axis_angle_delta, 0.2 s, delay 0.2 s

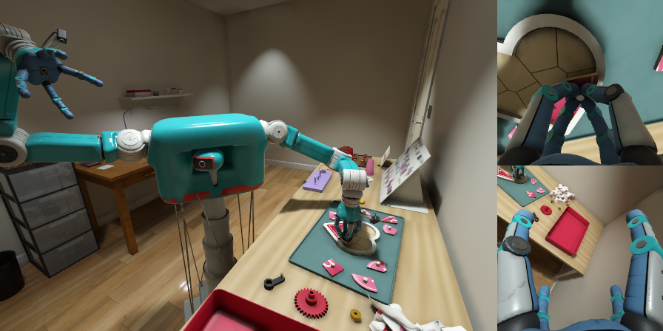R 299 -334 579, 58 63 -53, 68 -72 -12, 126, tips 0 -73 123, 72 0 123, 0 72 123, -72 0 123. L 366 415 51, -1 0 -100, 88 -47 0, 8, tips 0 12 123, 11 0 123, 0 -9 123, -10 0 123. Base. Camera 926 -108 570, -90 27 -33, 30 95 -4

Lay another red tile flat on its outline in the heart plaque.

right position: 0.0 0.0 0.0
left position: 0.0 0.1 -1.4; rotation: -0.36 -0.10 -0.93 0.1; gripper: 0.0; thumb: 0.0 -0.6 -0.3; index: -0.9 0.0 -0.4; middle: 0.0 0.9 -0.5; ring: 0.9 0.0 -0.5
